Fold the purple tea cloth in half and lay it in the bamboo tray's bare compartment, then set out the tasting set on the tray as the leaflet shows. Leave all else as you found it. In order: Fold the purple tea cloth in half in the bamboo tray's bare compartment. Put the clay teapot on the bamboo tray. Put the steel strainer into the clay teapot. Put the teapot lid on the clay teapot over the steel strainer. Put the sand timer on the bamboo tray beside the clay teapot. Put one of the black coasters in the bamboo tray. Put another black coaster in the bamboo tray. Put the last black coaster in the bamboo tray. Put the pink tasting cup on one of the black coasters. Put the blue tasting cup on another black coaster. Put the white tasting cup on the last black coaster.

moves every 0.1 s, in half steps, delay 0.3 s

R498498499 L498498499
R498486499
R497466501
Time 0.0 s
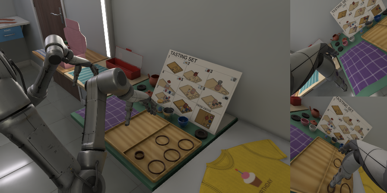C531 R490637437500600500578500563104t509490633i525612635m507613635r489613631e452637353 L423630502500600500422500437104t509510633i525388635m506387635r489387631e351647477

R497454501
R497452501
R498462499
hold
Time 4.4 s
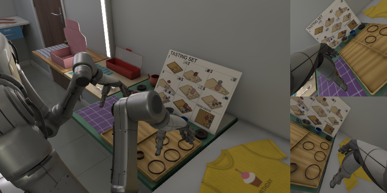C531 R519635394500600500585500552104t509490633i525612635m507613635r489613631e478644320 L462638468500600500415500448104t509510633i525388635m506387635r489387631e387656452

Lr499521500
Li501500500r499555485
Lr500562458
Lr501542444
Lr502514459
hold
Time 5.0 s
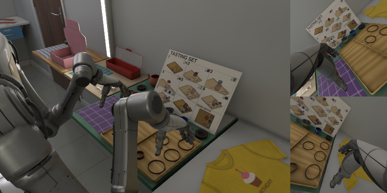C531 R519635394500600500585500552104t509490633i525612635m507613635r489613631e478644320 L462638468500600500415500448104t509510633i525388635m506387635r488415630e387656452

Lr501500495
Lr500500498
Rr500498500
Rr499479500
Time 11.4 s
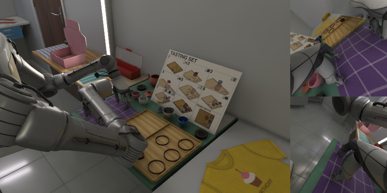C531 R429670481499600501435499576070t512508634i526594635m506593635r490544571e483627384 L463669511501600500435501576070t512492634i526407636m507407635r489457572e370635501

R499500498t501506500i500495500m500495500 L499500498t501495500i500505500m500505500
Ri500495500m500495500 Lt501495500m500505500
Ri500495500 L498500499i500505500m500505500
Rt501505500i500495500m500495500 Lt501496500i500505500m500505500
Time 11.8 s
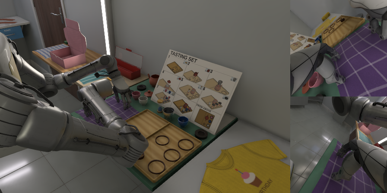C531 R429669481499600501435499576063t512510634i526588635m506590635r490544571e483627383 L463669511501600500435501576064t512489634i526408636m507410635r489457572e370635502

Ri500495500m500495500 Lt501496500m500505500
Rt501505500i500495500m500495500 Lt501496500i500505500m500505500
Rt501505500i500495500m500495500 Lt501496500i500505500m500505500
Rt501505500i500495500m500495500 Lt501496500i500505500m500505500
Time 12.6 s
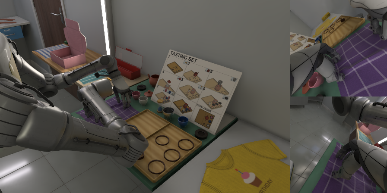C531 R429669481499600501435499576048t513515634i526579636m507581635r490544571e483627384 L463669511501600500435501576050t513482634i526414636m507417636r489457572e370635502

Rt501505500i500497499m500495500 Lt501497500m500503499
Rt501507500m500495500 Lt501497500i500504500m499501499
Rm500495500 Lt501497500i500504500
Rt501507500m500495500 Lt501496500
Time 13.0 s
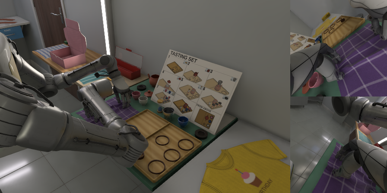C531 R429669481499600501435499576038t513520635i526573636m506574635r490544571e483627384 L463669511501600500435501576040t514477634i525422635m507421636r489457572e370635502

Rt500502499m500495500 Li500504500
Rm500495500 Lt501495500i500505500
Rm500495500 Lt501495500
Rm500495500 Lt501496500i499506500
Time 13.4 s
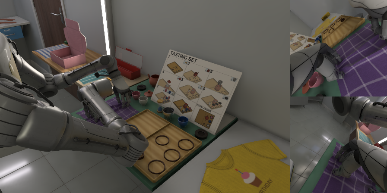C531 R429669481499600500435499576033t514521635i526573635m506568635r490544571e483627384 L463669511501600500435501576037t514476634i526425635m506422635r489457572e370635502

Rm500494500 Lt501496500i499501499
Rt500503500m500499499 Lt501496500
Rt501508499i499497499m500497498 Li500501499
Rt501512498i499495499m500496497r500500497 Lt501497500i500499500
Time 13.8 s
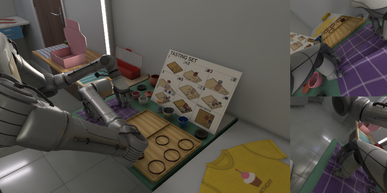C531 R429669481499600500435499576031t514522634i526573635m506563636r490544571e483627384 L464669511501600500435501576031t515472634i526426636m506422635r489457572e370635502

R499500496t501515498i499494499m500494498 Lt501497500
Rt501512498r500500497 Lt501496500
Rt500508498i500496499m500496499r500500497
Rt500505499i500496500m500496500r499500497 Lt501495500
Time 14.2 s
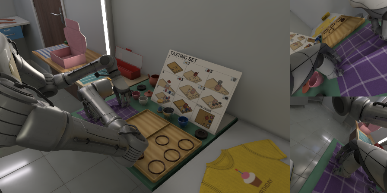C531 R429669481499600500435499576022t515526634i525570634m507559634r490544570e483627384 L463669511501600500435501576028t515468634i526427635m506422635r489457572e370635502

Rt499504500m500497500r499500497
Rt499503500i500497500m500497500r500501497 Lt501494499
Rt499504499i500496499m500496499r500501497 Lt501493499
Rt500505499m499495499r500501497
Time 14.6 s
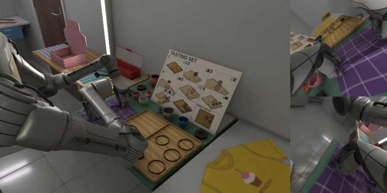C531 R429670481499600500435499576004t517539631i525565634m507554633r489544566e483627383 L463669512501600500435500576027t516467635i525426635m506422635r489457572e370635502

Rt500505499i500497500r500501498 Lt501496499
Rt500506498m499495498r500501498 Lt501491498i500503500m500503500r500500498
Rt500506499i500498500m500494498r500501499 Lt501486496i499505499m500505499r500500497
Rt500506499i500498500 Lt502484495i499506499m500506499r500500497
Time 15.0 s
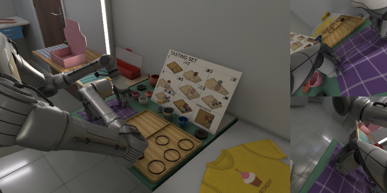C531 R429669481499600500435499576000t517540632i525560633m507552634r489545562e483627383 L463669512501600500435500576026t516466635i525426635m506422635r489457572e370635502

Rt500506499 Lt501488496i500505499r500500497
Rt500507498i499497499m499493497 Lt500495498r500500497
Rt500507498i499497499 Lt499498499m500501499r500500497
Rt500507498 Lt499499500m500501500r500500497
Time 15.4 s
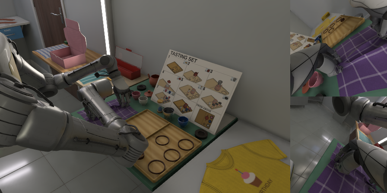C531 R429669481499600501435499576000t517541633i525559634m507552635r489546560e483627383 L463669511501600500435501576011t518455632i525430635m506426634r489457569e370635502

Rt500507498 Lt499499500m500501500r500499497
Rt500507498 Lt499499500i499503499r500499497
Rt500508498 Lt499498500m500502500r500499497
Rt500508498 Lt499498500
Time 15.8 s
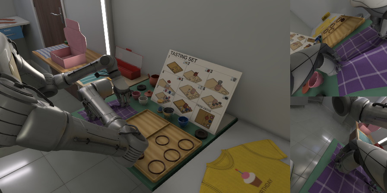C531 R429669481499600501435499576000t517541633i525558634m506551635r489546560e483627384 L463670511501600500435501576004t519450630i525432634m506429633r489456565e370635502

Rt500508497i500497499 Lt499498500r500499498
Rt500508497 Lt499498500i500503500
R499498498t500507498i500497500 L501494498t499499500r500498499
R499488498t500506498i500498500m500494497 L499486498t499499500
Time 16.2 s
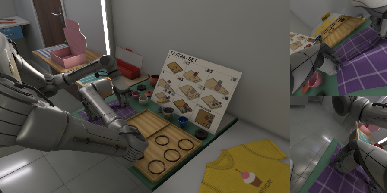C531 R429669481499600501435499576000t517542633i525558634m506551635r489546560e483627384 L463670511501600500435501576002t519450631i525433634m506430634r489455561e370635502

R501478498t500505498 L499476498t499499500m500501500
R501470498t500505499m500496498 L499468498t499499500
R499468498t500503499 L501466496t499499500
R499468498t500503499 L501470496t499499500
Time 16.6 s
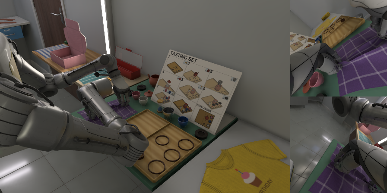C531 R429668481499600500435499576000t517542633i525557634m506550635r489546560e483627384 L463669511501600500435501576002t519450632i525434634m506430634r489453560e370635502

R499474498t500503499 L499476498t499499500i500502500
R499486498t500502499 L499486498t499499499m500501500
Rt500502499 Lt499498499i500503500
Rt500502499m500502499 Lt499498499
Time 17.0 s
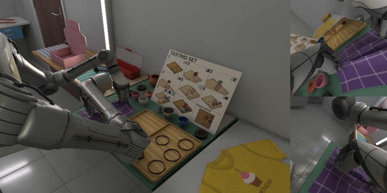C531 R429662481499600501435499576000t518544632i525556634m506549634r489546560e485625385 L463662511501600500435501576002t519450632i525434634m506431634r489453560e370633504

Rt500502500 Lt499498499
Rt499502500 Lt500498499
Rt499501500i500501500m500501500 Lt500498499m500501500
Rt498492501i501509501m501511502r500499503 Lt500498499
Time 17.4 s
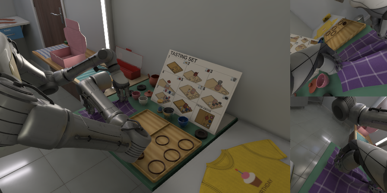C531 R429661481499600500435499576000t518544632i525556634m506550634r489546560e485624385 L463661511501600500435501576002t518451632i525435635m506432634r489453560e370632504

Rt496479502i501516502m501526504r500499506 Lt500497499
Rt495473501i500524501m501528502r500497508 Lt500497500
Rm499517499r500498508 Lt500497500
Ri500513500m499512499 Lt500497499
Lt500497499i500503499m500502500
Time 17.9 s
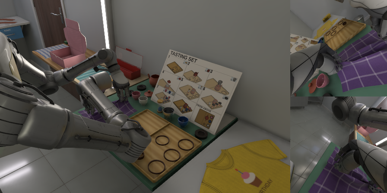C531 R429661481499600500435499576012t516536634i526565635m507563636r489545563e485624385 L463661511501600500435501576001t518451632i525435635m506432634r489453560e370632504

Rm500504500 Lt500497499
Lt500497499
Lt500496499i499503499
Lt500496499
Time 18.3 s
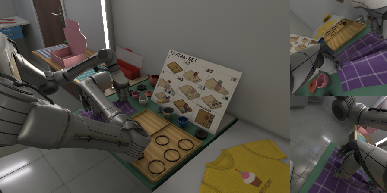C531 R429661481499600500435499576051t513517634i526584636m506583636r489543571e485624385 L463661511501600500435501576001t518451633i525435635m506432634r489453560e370632504

Lt500496499
Lt500496499
Lt500496499i500504499
Lt500496499m500502499
R499502498 Lt500496499i499505499
R499514498 Lt500496498
R498526499 Lt500496498
R496528499502500499500 Lt500495498m500503499
R496524499 Lt500495498
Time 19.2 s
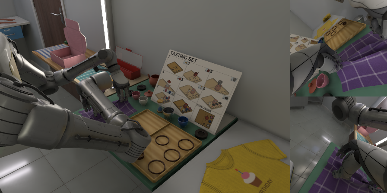C531 R429661481499600500435499576053t513516634i526586636m506585635r489543571e485624385 L463661511501600500435501576000t519450633i526434636m506433635r489453560e370632504

R498518499 Lt500495498
R499516498 Lt500495498
R499514498 Lt500495498
R501512498 Lt500495499
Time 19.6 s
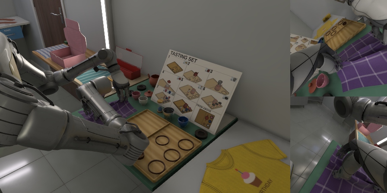C531 R429667481499600501435499576053t513516634i526586636m506585635r489543571e483626384 L463661511501600500435501576000t518451633i525435636m506434634r489453560e370632504

Lt500495499
Rt500500501 Lt500495498
L500498500t500495498i500506498
Ri499500499m501501500 Lt500495498
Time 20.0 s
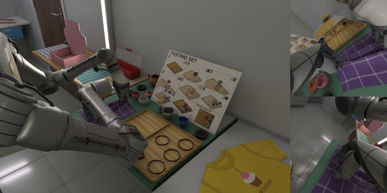C531 R429669481499600501435498576053t513516634i526585636m506585635r489543571e483627384 L463661511501600500435501576000t518451633i525435636m506434634r489453560e370632504

Rm500501500 Lt500495498
Lt500495498
Lt500495498
Rt500502500i500498501m500498500 Lt500494498
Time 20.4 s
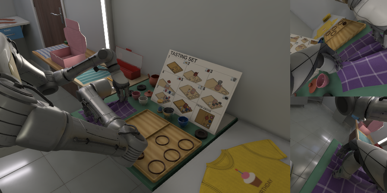C531 R428669481499600501435499576053t513516634i526585636m507585635r489543571e483627384 L463661511501600500435501576000t518451633i526435636m506434634r489453560e370632504

R501502496t501505500i500496501m500495500 Lt500494498
R501500496i500495500 Lt500494498
Ri500494500m500495500 Lt500494498
Rt501505500i500494500m500495500 Lt500494498
Rt501505500i500495500m500495500 Lt500494498
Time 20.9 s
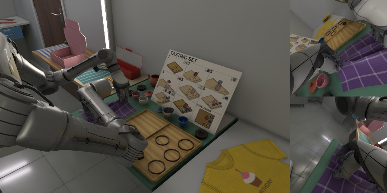C531 R429669481500600501435499576052t513516634i525585636m507584635r489543571e483627384 L463661511501600500435501576000t518451633i526435635m506434634r489453560e370632504

Rt501505500i500494500m500495500 L499498498t500495498
Rt501506500i500494500m500495500 Lt500495498
Rt501507500i500494500m500495500 Lt500495498
Ri500493500m500495500 Lt500494498
